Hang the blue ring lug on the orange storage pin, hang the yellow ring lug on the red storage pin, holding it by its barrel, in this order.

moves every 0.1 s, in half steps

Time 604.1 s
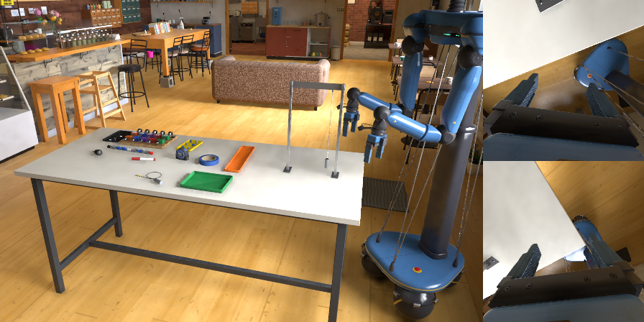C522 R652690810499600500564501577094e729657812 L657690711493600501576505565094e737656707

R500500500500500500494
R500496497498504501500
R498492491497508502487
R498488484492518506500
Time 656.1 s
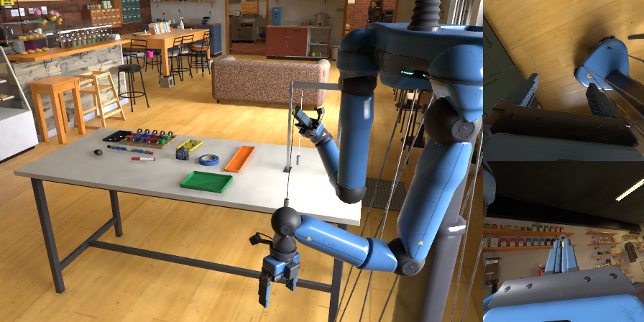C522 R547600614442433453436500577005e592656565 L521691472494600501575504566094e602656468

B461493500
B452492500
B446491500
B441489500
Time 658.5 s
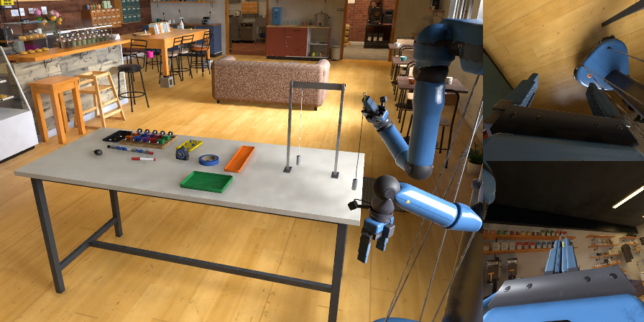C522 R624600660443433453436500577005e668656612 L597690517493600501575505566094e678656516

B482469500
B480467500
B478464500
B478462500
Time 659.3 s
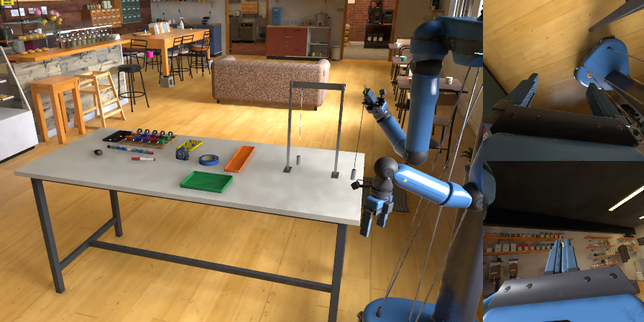C522 R635600698443433453436500577005e679656648 L610690555493600501575505566094e690656552

B475458500
B475458501
B475458501
B475458500
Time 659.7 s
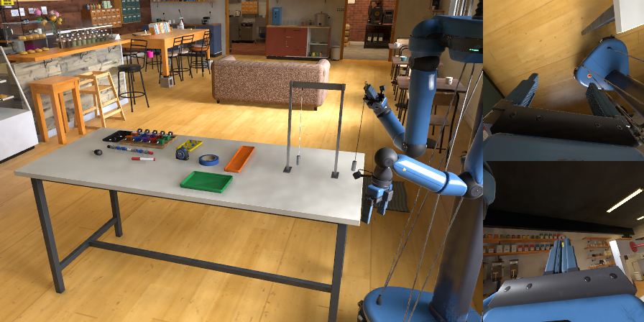C522 R641600716443433453436500577005e686656669 L616690573493600500575505566094e697656573

B475459500
B476460500
B477461500
B478462500
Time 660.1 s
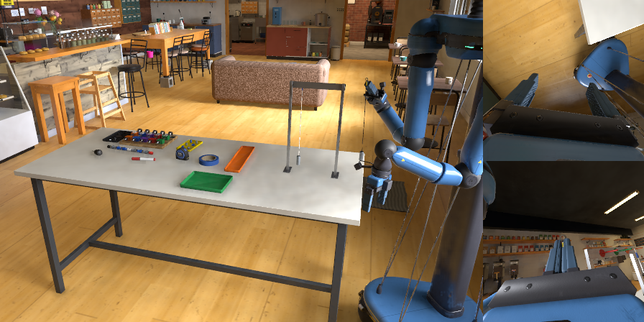C522 R649600739443433453436500577005e692656689 L623690596493600500575505566094e703656593

B479464501
B480467501
B481469500
B482471500
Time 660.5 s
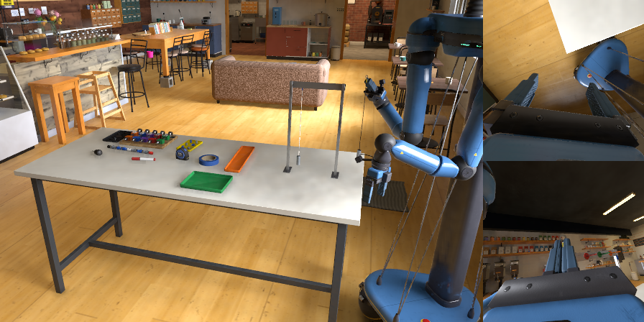C522 R654600756443433453436500577005e697656706 L628690613493600500575505566094e708656610

B484473500
B486476500
B488479500
B489482500
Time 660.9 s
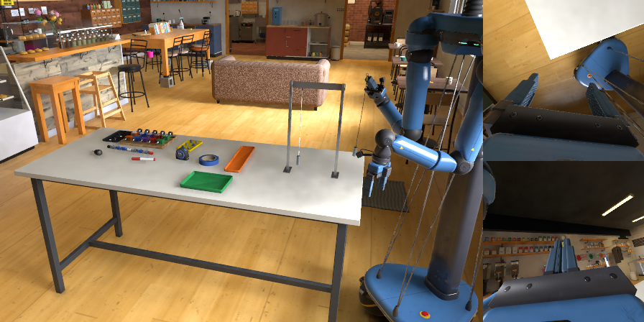C522 R657600768443433453436500577005e701656718 L632690625493600500575505566094e712656622

B491485500
B493488501
B495492500
B497496500
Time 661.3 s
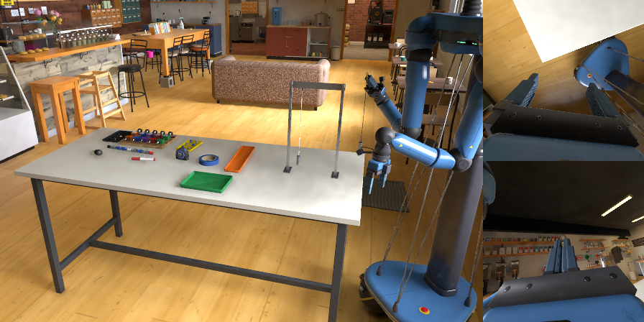C522 R659600774443433453436500577005e703656724 L634690631493600500575505566094e714656628

hold
hold
hold
hold
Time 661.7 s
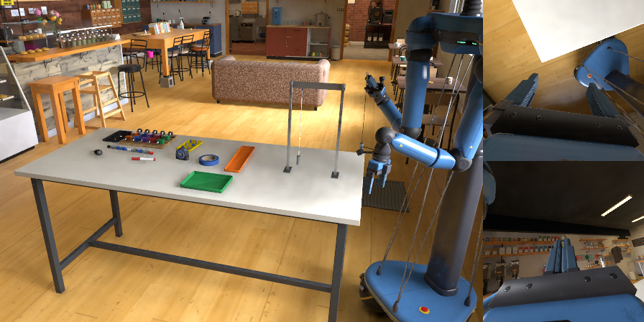C522 R659600774443433452436500577005e703656724 L634690631493600501575505566094e714656628

hold
hold
hold
R492500496503496500500
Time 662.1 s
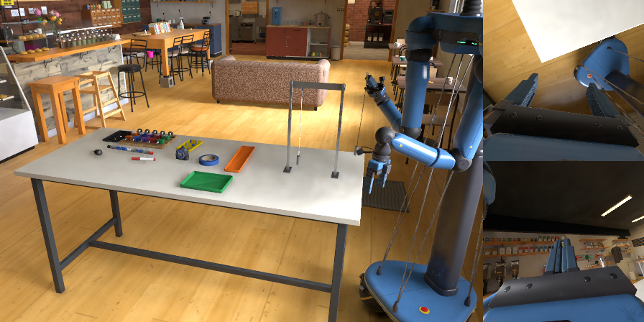C522 R659600774443433453436500577005e703656724 L634690631493600500575505566094e714656628

R478502492503490500500
R462508487503482500500
R449510484503478500500
R440512481503476500500
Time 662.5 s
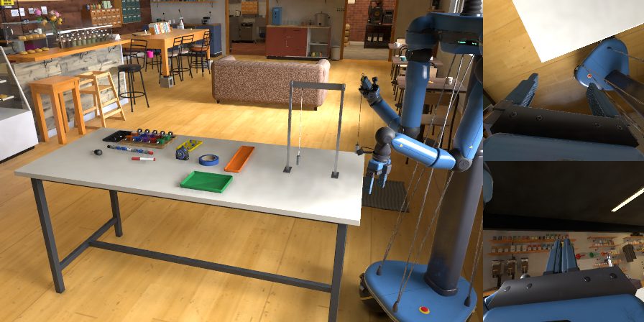C522 R652602771450434444427498568005e703657729 L634690631493600500575505566094e714656628

R436514479502476499500
R434514478499478498500
R433514476497478500500
R432514475497478500500
